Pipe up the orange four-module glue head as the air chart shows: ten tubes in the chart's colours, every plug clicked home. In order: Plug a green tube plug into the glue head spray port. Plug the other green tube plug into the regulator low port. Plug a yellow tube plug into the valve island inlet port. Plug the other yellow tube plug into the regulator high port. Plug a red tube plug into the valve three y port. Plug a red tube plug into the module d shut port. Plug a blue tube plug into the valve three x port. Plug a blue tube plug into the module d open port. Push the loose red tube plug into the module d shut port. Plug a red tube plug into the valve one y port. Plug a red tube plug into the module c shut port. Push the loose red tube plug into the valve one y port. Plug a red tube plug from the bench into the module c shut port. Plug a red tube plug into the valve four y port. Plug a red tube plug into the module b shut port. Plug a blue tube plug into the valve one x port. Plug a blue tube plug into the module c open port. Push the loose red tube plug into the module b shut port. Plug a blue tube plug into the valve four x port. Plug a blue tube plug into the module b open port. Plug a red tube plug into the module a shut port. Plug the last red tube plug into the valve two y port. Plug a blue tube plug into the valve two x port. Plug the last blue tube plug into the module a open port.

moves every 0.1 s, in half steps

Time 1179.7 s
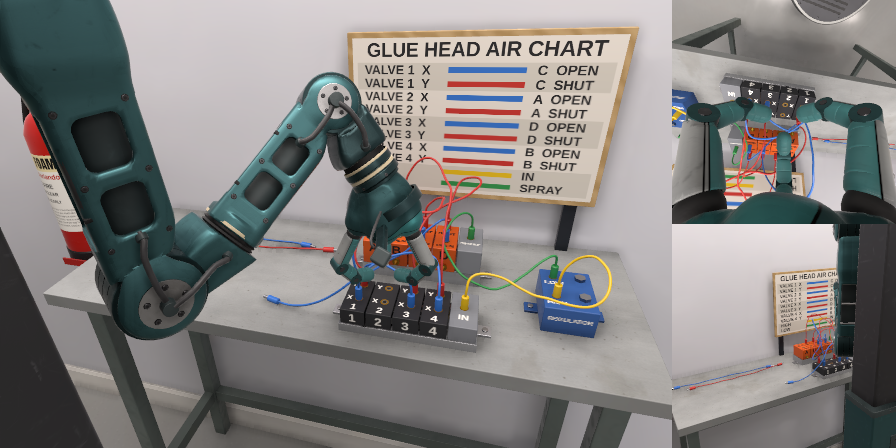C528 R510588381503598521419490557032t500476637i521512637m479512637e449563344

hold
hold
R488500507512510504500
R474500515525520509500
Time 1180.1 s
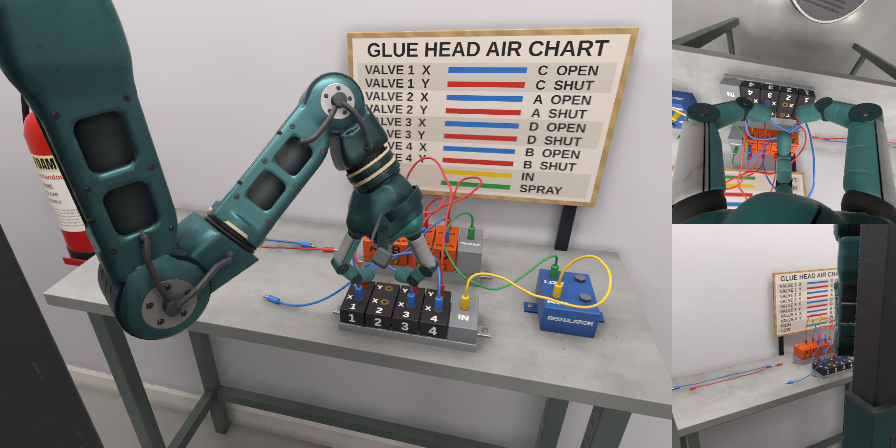C528 R510588382502597523420487559032t500476637i521512637m479512637e449563343

R461502525540534518500
R453506533549544525500
R448510541550552531500
R444510547544554533500
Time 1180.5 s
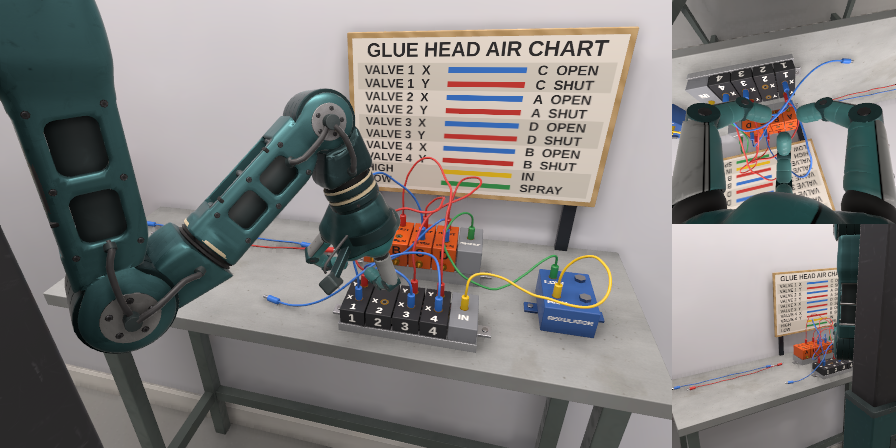C528 R500589389499585553444456570032t500476637i521512637m479512637e442563339

R442510553540556538500
R442510553534558540500
R445512551527558543500
R450512547520558544500
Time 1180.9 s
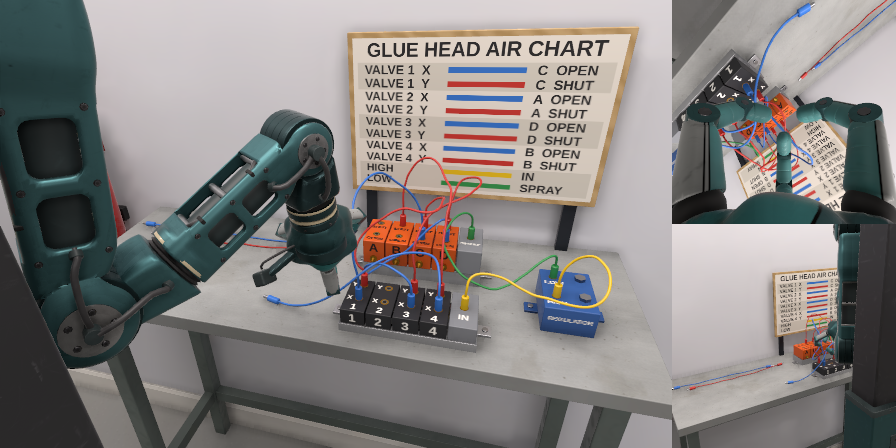C528 R488591400504570572491429570032t500476637i521512637m479512637e436562333

R453512543517556545500
R456512540513556547500t500502500i497498500m503499500
R460512539507556549500t500502499i497498499m503498499
R463512535504556550500t500508496i489494494m510494494
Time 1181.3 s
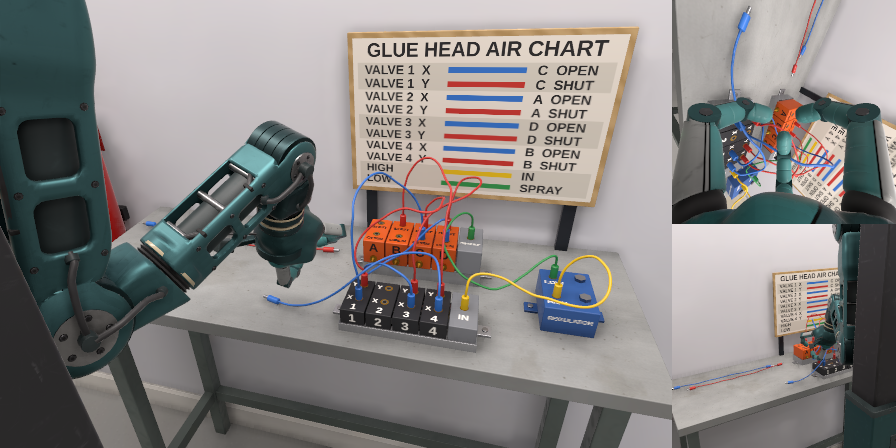C528 R479593409512566574541428556029t500477636i519511637m480511636e436561330

R467514531498556553500t500501500i499499500m501499500
R470516528495554554500t500506497i492495495m508495495
R475516523489554557500t500498502i503502503m497502503
R480520519485552556500
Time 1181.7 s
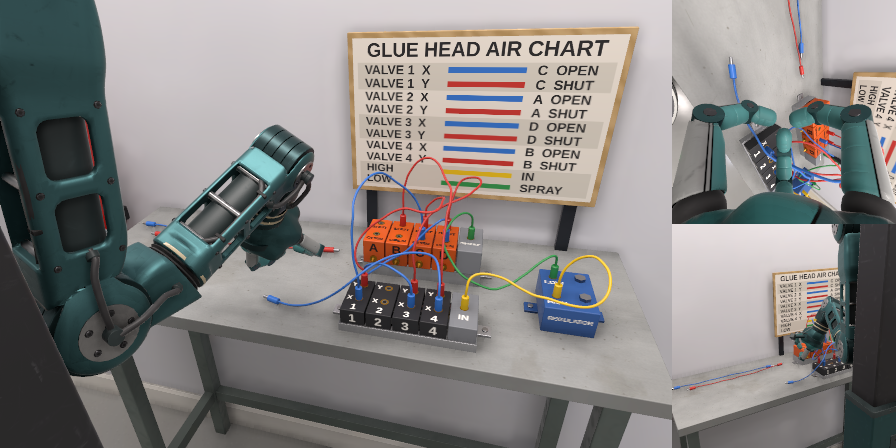C528 R473597414514574566583454533016t500482634i513508633m487508633e439562332

R483522516481550558500t500498502
R486526512479550559500
R490530508475548558500
R492536506471544560500
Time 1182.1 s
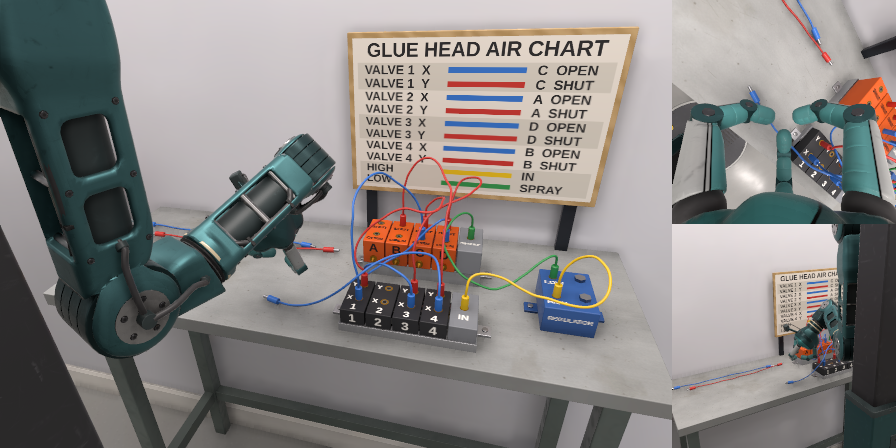C528 R469602416502587550600496503023t500480636i517510636m482510636e444563338

R493542505469540561500
R495548504467538561500
R495554504463534561500
R493558503464530559500
